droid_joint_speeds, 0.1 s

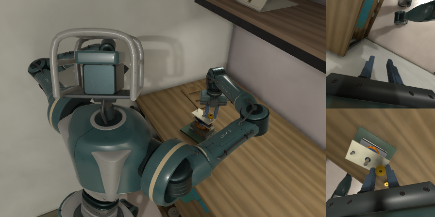R joints 99 19 -99 76 -80 86 -158, 531 -75 149, 0 0 -100, 56 -83 0, 26. L joints 91 79 -70 126 103 -107 -52, 330 330 221, 0 0 -100, -99 17 0, 32. Torso joints 372. Base. Camera -341 -491 930, 62 49 -62, 62 -78 1

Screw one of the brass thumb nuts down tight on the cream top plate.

[-0.04, 0.00, -0.02, 0.01, -0.03, -0.04, 0.01, 0.85, 0.00, 0.00, 0.00, 0.00, 0.00, 0.00, 0.00, 0.71, 0.000, 0.000, 0.000, 0.00]
